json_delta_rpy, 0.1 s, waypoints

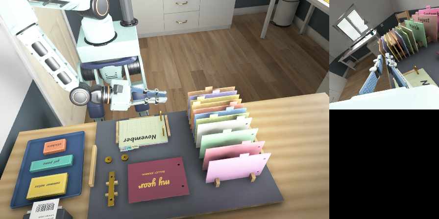R 405 214 172, -4 96 -28, 95 -5 -32, 12. Base. Camera 1020 153 745, -69 8 -72, 16 99 -5

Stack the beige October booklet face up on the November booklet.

{"arm": {"position": {"x": -22.3, "y": 75.4, "z": -35.1}, "rotation": {"roll": 1.0, "pitch": -18.1, "yaw": 1.8}, "grip": 0.08}, "base": {"forward": 0.0, "left": -0.4, "turn_left": 0.0}}
